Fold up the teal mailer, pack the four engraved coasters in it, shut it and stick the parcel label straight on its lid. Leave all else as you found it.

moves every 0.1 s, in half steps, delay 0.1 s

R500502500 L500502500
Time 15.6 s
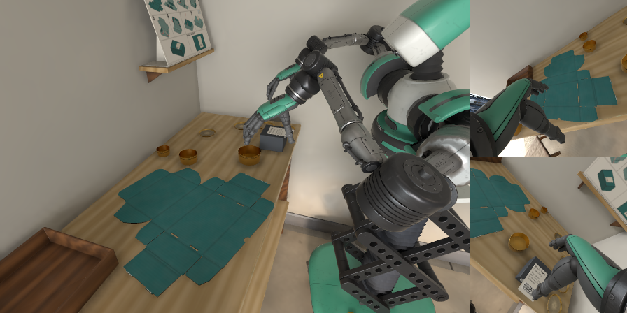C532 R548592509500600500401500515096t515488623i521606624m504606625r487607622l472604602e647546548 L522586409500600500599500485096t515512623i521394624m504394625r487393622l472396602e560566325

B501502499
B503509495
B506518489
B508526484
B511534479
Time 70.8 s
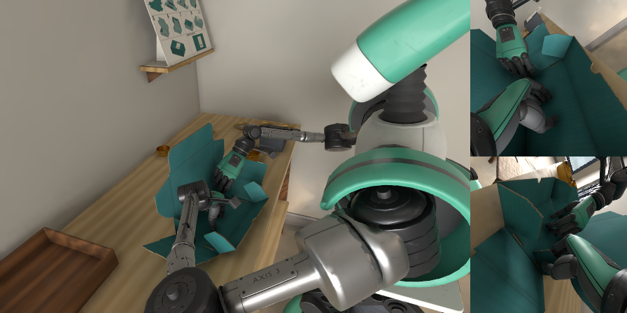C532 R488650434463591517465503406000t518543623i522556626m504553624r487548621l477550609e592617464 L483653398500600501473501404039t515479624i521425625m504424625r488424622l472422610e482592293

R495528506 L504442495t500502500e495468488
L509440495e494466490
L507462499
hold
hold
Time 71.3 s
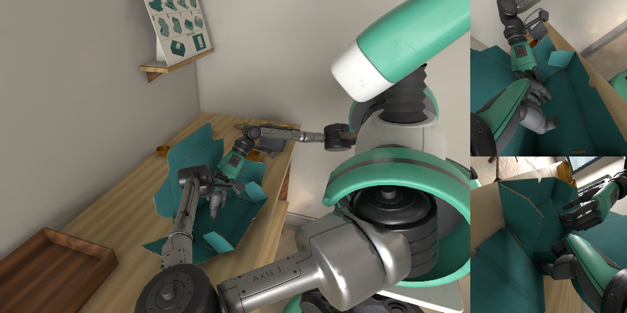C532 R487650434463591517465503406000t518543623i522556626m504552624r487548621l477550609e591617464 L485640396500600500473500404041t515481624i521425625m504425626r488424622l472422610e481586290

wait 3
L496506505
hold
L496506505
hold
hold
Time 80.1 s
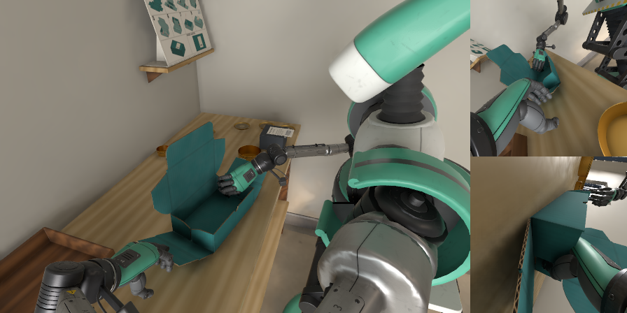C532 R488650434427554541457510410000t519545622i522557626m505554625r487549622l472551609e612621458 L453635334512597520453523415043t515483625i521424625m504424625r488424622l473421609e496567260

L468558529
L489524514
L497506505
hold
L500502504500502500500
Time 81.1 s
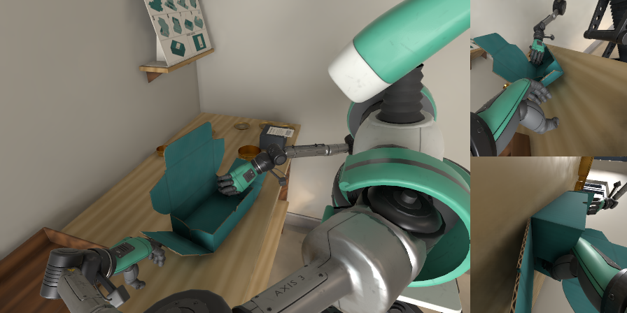C532 R488650434427554541457511410000t519545622i522557626m505554625r487549622l472551609e612622458 L448639345510598518449521416043t515483625i521424625m504424625r488424622l473421609e488568270

L523462540507500495500
L525468541511500492500
L526474546512500493500e498492504
L532482553518500491500e497496505
L536490562521500488500
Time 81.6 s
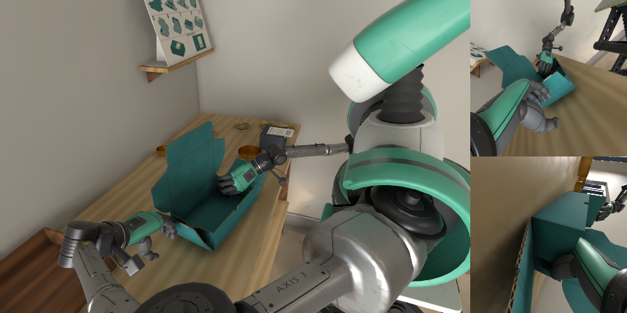C532 R488650434426554541458510410000t519545622i522558627m505554625r487549622l472551609e612621458 L455630357515595526450530419043t515483625i521424625m504424625r488424622l473421609e488566270

L537502565522500486500
L535510561520500485500
L532516553516500490500
L528520547512500495500
L525526541509500495500m499499500
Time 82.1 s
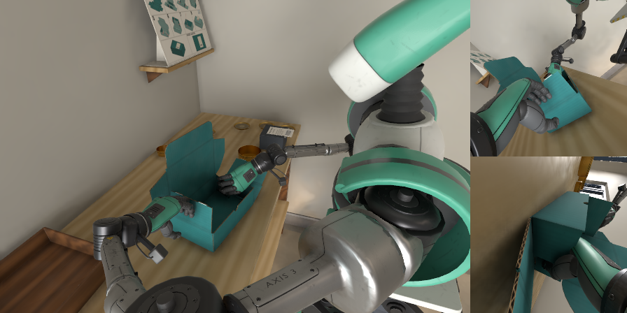C532 R488650434427554541458510410000t519545622i522558627m505554625r487549622l472551609e612621458 L465630373525587542455549426043t515483625i521424625m504425625r488424622l473421609e485570275

L522534537507500495500
Rt500534479r501497498 L518542531
L516544526i500496501m500498500
R501514503 L511536519490500506500i500496501
Rr501495497 L506522514477500515500i500499500
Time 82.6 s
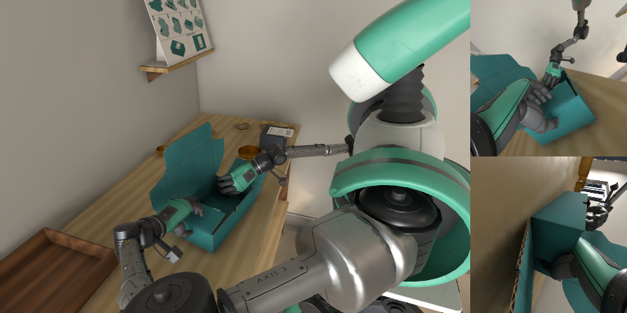C532 R488650434427554542457511410000t519545622i522557626m505554625r488550622l472551609e612622458 L470639382528585545456553428044t515483625i521424625m503424625r488424622l473421609e483575280

L505512512469500518500m501499501
L506510510468500520500i500501500e490444524
L505514509468500520500e490446529
L504516511468500520500m500501501e491448538
L504520511469498518500e492452545
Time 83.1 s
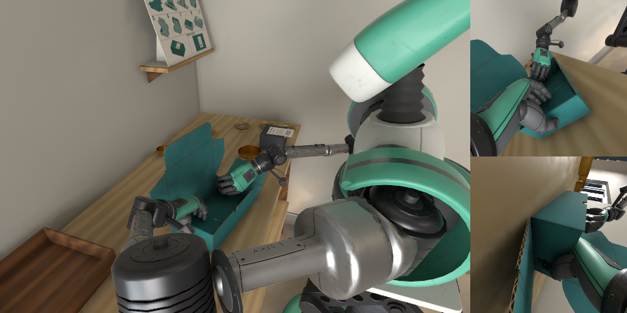C532 R488650434427554542457511410000t519545622i522557626m505554625r488550622l472551609e612622458 L471642383512597520449523417045t515483625i521424626m504422625r488424622l473421609e480565286

L505524509469498518500m500502500e493462546
L504534506469500518500t501498500e493478546
L504540506472500515500i500501500e493488546
L502530505484500510500t501497499m500502500e496494531
hold
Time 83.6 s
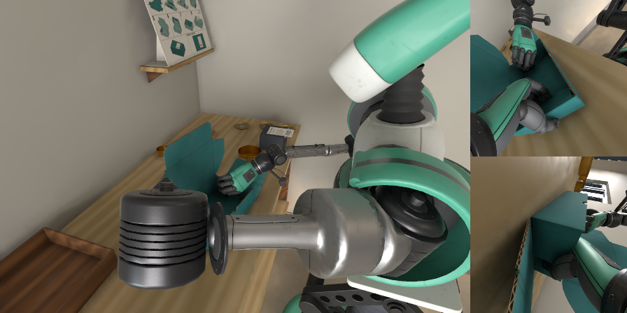C532 R488650434427554542457511410000t519545622i522557626m505554625r488550622l472551609e612622458 L471650384496600493449492415045t515484625i521424626m504423626r488424622l473421609e478557298

hold
Lt500496500
L499504502t500495499i500503499m500502499r500502500l500503500
Rt499534479r500496498 L499508502497502501500t501480496i500511498m500506498r500506500l500507500
L500510500496504503500t502465490i499518496m500510497e498506504
L500508500497504501500t503459486i499521495m500511497e499510497
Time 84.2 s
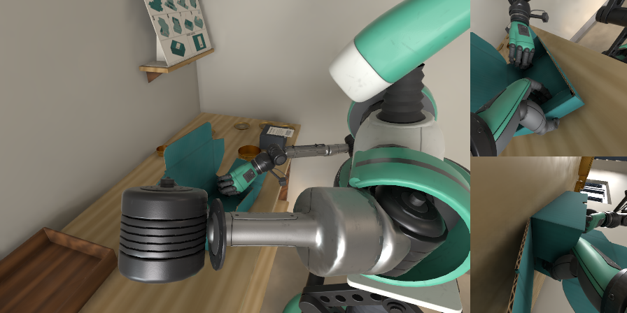C532 R488650434427554542457511410000t519545622i522557626m505554625r488550622l472551609e612622458 L471651383495600492448491415041t516482624i521426625m504425625r488426622l473424609e478557300

L500506500500504500500i499515496e499512493
L500504500503506499500t503465486i500516495m500508499r500506500l500505500e500510491
L500504500504506497500t503466486i500518495m500508499r500507500l500506500e500510491
L498504499504504495500t503466486i500519494m500509498l500506500
L499502497507504495500
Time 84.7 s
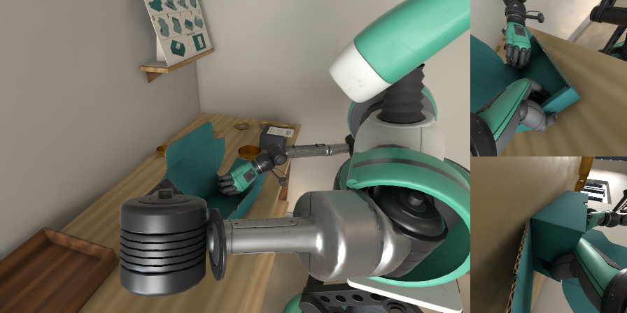C532 R488650435427554542457511410000t519545623i521557626m505553625r487549621l472551609e613621458 L470651382494600492445491417019t517470622i521436624m504436623r488434622l473432609e478560298

L499502497510506494500t502467485i499519494m500509498r500502500l500502500
L500500500511506492500t502469486i499518494m500508498r500505500l500505500
L498498499513504491500r500506500l500505500
L496498498517502488500t501470485i500517493m501507498r500506500l500506500
L496498498518500486500i500519492m501508497r500504500l500504500
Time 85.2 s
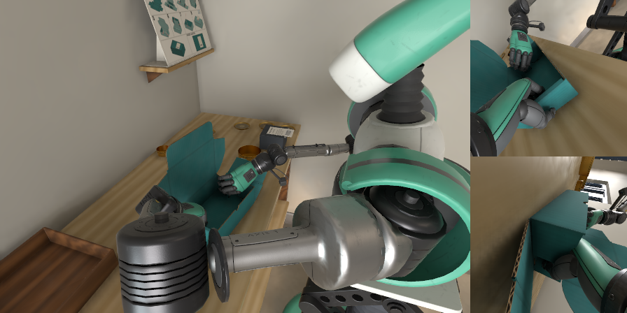C532 R488650435427554542457511410000t518545623i521557626m505553625r487549621l472551609e613621458 L470651380502600503441503419003t517461621i520442624m504443623r488441622l473439609e479566291

L496500498517500488500i500520491m501510496r500503500l500504500
L496500500511500492500i499521491r500506497
Lt500471485r500507497
L497502501496500505500
L498502504488500510500
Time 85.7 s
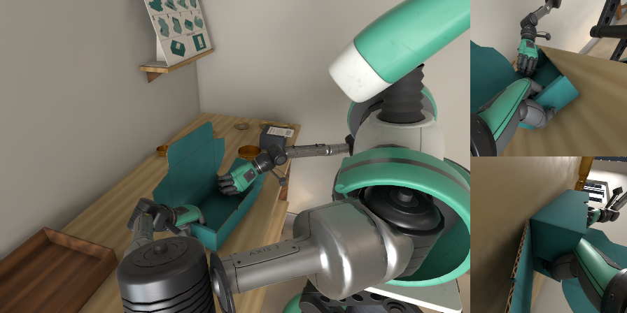C532 R488650435426554542457511410000t518545623i521557626m505553625r487549621l472551609e613621458 L470650380509599512442515420003t518461622i521442625m505443624r487444621l472443609e479570289

L499502506483500512500t499471485m500510495l501502500
L499504506483498512500
L498502504489498508500
hold
hold
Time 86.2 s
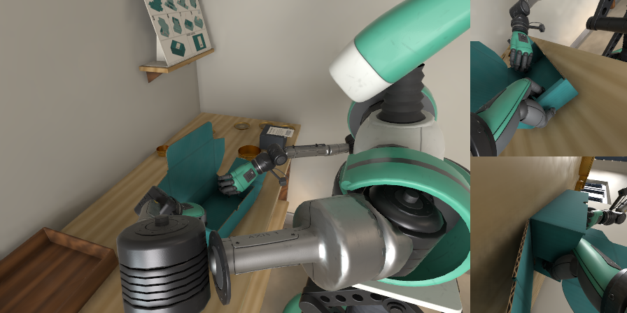C532 R488650435427554542457511410000t518545623i521557626m505553625r487549621l472551609e613621458 L470650380500600499441500419003t517461622i520443625m504444623r487445621l473445609e478565293

Rt500530483i498477490m500493496r501498499
Rt499514494i499490496m500497498r500499500 Lt499470485i500519491m500511494l500499500
Rt500499500i500501500m500501500r500501500
Rt500499500l500501500
Rt500498500i500501500m500502500r500502500l500503500
Rt500499500i500502500m500502500r500503500l500503500 Lt496469484i493517492m502509495l500501500
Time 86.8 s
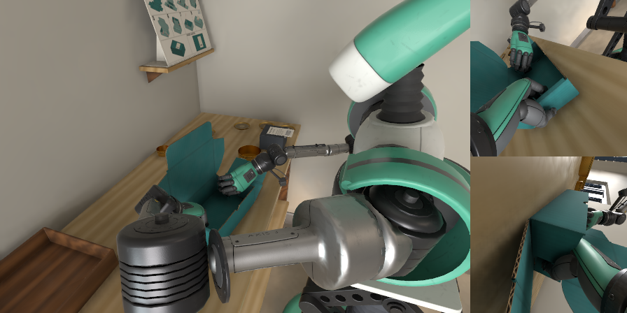C532 R488650434426553541457511410000t519543623i521559627m504555625r487550622l472551609e613621458 L470650380500600500441500419003t519462623i527444625m503445623r487446621l473444609e478564293

Rt500496500i500504500m500505500r500505500l500505500
Rt498487501i500508499m500510500r500514500l499514500
Rt497478501i500511499m500514500r500517500l500516500 Li496519491m501511494r501504498
Rt496473499i500513499m500515500r500518500l500515500
Rt497477498m500511500r500513500l500513500
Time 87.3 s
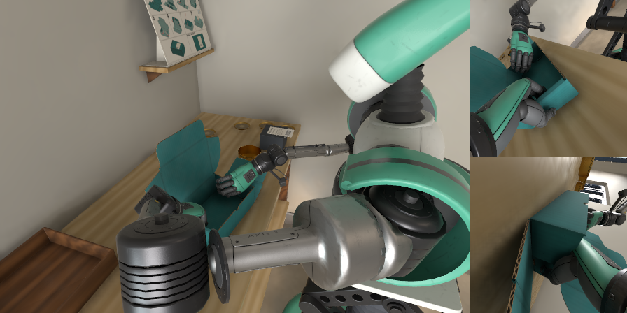C532 R488650434426553541458511410028t516525624i521569626m504568625r487567622l472568609e613621458 L470650380500600500441500419003t516461622i518443624m505444623r487445621l473445609e478564293

Rt498488499l500509500
Rt500502501
Rt501508502
hold
Lt499471485m500512493l499499500
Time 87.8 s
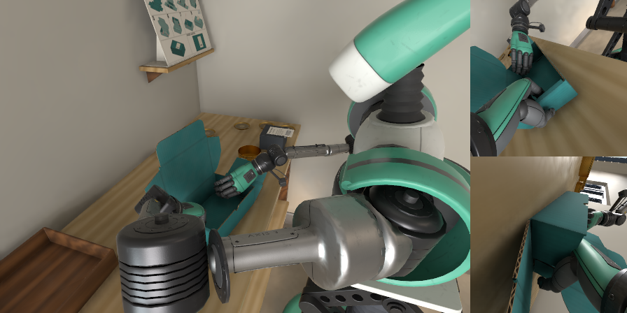C532 R488650434426553541458511410048t514513624i521576625m504576625r487577622l472579609e613621458 L470650380500600500441500419003t515461622i517443624m505444623r487445621l473445609e478564293

hold
R502510501
R503506499501500503500
R509490495495502496500
R515468492488504483500
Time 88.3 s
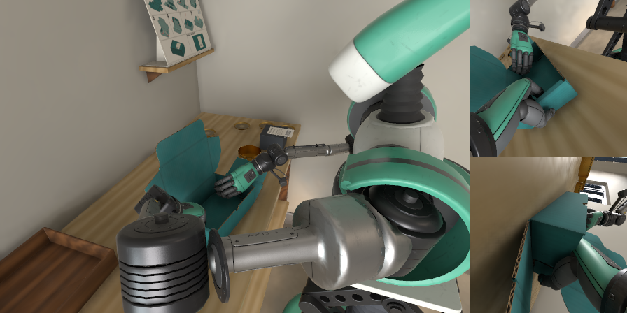C532 R488650434427554541458511410044t515517625i521576625m504576625r487577622l472579609e613621458 L470650380500600499441500419003t515462622i517443624m505444623r487445621l472444609e478564293

R519454489483504476500 Lm500513492l501500500
R521452488480504472500
R523456494479504470500
R524460501479504470500
R523464511478502472500
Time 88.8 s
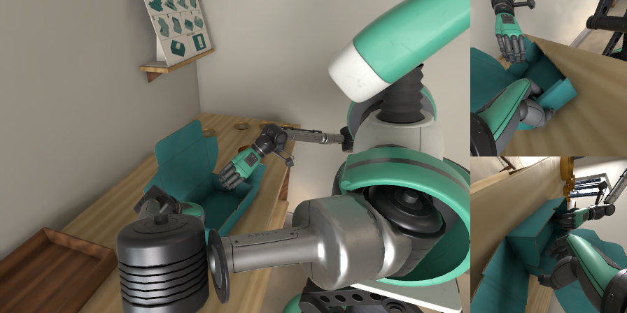C532 R494638432444576533456506411044t515517625i521576625m504576625r487577622l472579609e608617463 L469650380500600499441500419003t515462623i517443624m505444622r487445621l473444609e478564293

R526468519475502474500
R528472529472502475500
R529478536471502477500
R528480543473500478500
R530484544471500477500
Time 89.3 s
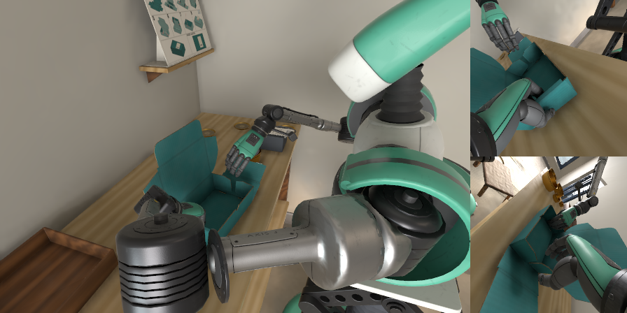C532 R504630439466594510454493411044t515517625i521576625m504576625r487577622l472579609e607610469 L469650380500600499441500419003t515462622i517443624m505444622r487446621l473444609e478564293

R529484545471502477500
R531488546471502477500
R530490548473502478500 Lt499471486i503520491m500514492r501503499l500501500
R528496552475500479500
R534504563483500485500 Li502519492m502513492
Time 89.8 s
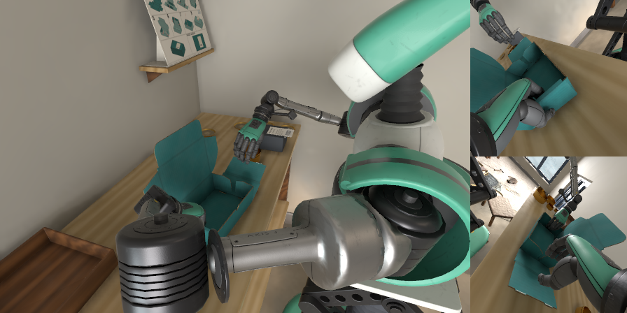C532 R513627451486598485451480415044t515517625i521576625m504576625r487577622l472579609e607607471 L469650380500600499441500419003t515462623i521444624m501445622r488446621l473445609e478564293

R540512577 Li499515493m504510493
R543526585 Lt498469484i497513494m502511492l500499500
R540538582 Li496510495m500513492
R525564554 Li498513494m501513492
R507588521 Lt499470485i498515494l500501500
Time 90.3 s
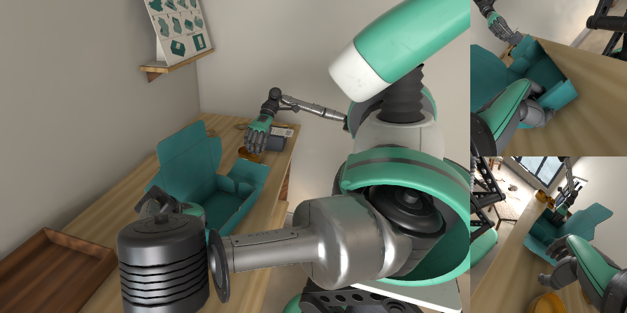C532 R522633470488598482450478416044t515517625i521576625m504576625r487577622l472579609e612604472 L469650380500600499441499419003t514462623i522443624m506444622r488445621l472444609e478564293

R498568504
R498528499 Lt501470485i499515493m504511493
Li500516492l500499500
hold
Li500516493m503513493
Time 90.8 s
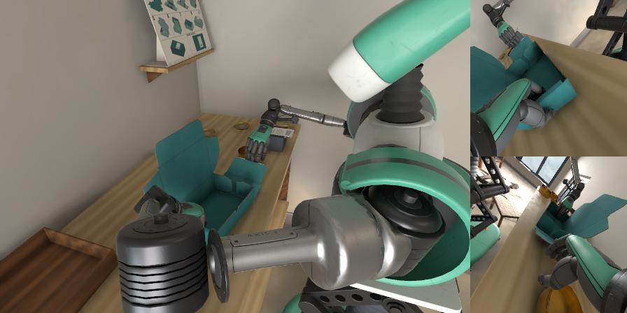C532 R522644471489598482450479416044t515517625i521576625m504576625r487577622l472579609e612608470 L469650380500600499441499419003t513462623i520443624m502445622r488445621l472445609e478564293

R495508493
R489512481
R484492470 Li499515494m498514492l500501500
R480464464
R475452459497500501500m499503501
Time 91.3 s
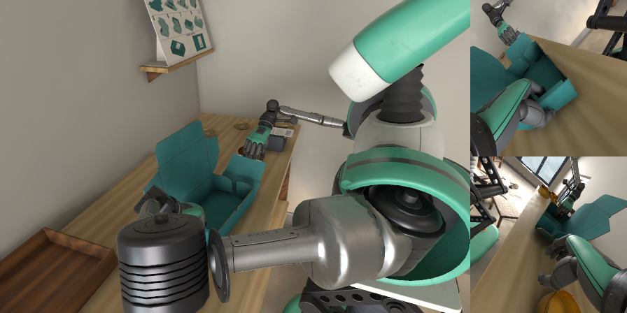C532 R520642467489598482450479416043t515517625i521576625m504575625r487577622l472579609e612609469 L469650380500600499441499419003t515463623i521444624m509445622r488446621l472444609e478564293

R475454456494500504500
R472460453488500505500m499502500 Lt501469484i499513494m496514491l500499500
R471466450485500508500
R467478444481500511500
R464488438480500515500
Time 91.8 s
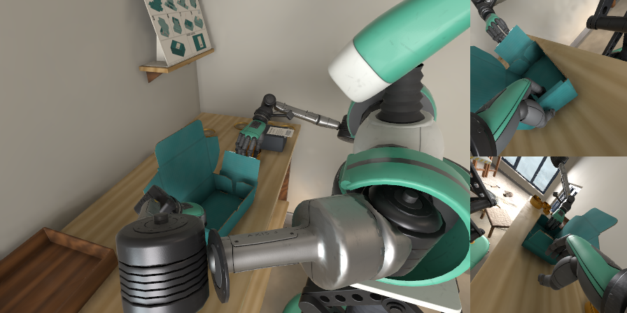C532 R511630452483594471451467419045t515517625i521576625m503577625r487577622l472579609e606612468 L469650380500600499441499419003t514463623i521444624m507445621r488446621l472444609e478564293

R462500437478500514500m501500500
R463508440479500512500
R468514447484500510500 Lt502469485i499514494m498513492l501501500
R473518456489500508500
R476526462492500507500
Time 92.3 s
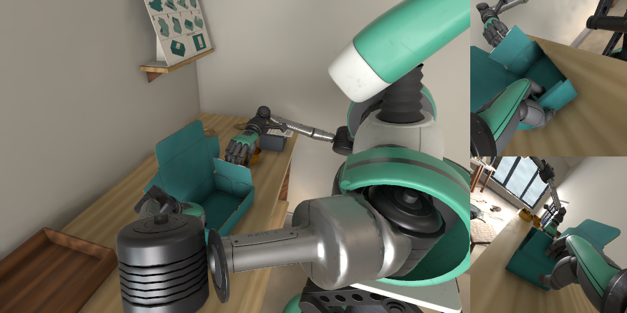C532 R502631437475587457456450426044t515517625i521576625m504576625r487577622l472579609e602619462 L469650380500600499441499419003t514463623i521444624m506445621r488446621l473444609e478564293

R478534463493500505500 Lt503469484m500512493
R482542469495500502500
R485544475
R488536483510502494500i500503500
R493522488525502485500i500501500
